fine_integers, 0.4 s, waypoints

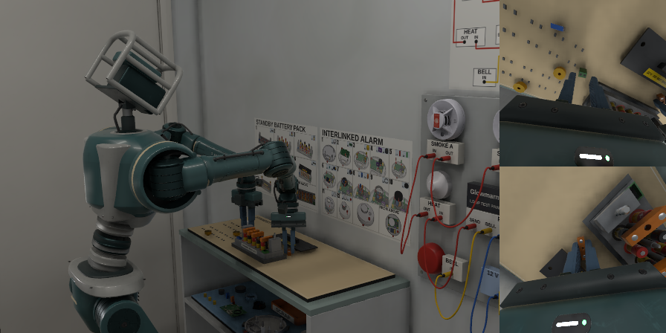R 508 -66 27, -13 -20 -97, -85 53 0, 11. L 484 158 62, 0 0 -100, 25 -97 0, 27. Base. Camera -473 -1561 646, 48 85 -19, 87 -50 -3
50798,-6632,2660,14228,-25539,1676,1072,48433,15832,6232,-31151,-3982,14,2671,0,0,0

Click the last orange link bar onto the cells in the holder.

47412,-4575,13661,7876,-28282,802,0,48440,15834,6235,-31150,-3984,12,2671,-18,-13,0
